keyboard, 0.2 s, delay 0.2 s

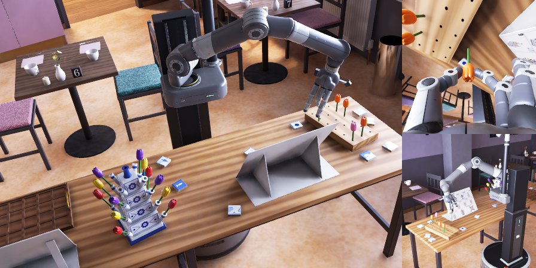R 450 1090 1632, -19 97 12, -53 0 -85, 21, tips 0 -25 175, 30 101 174, 0 20 178, -30 100 175. Base. Camera 1296, -6 60 80, 99 10 0

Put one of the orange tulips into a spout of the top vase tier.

> a41 r11 s22 k1 x15
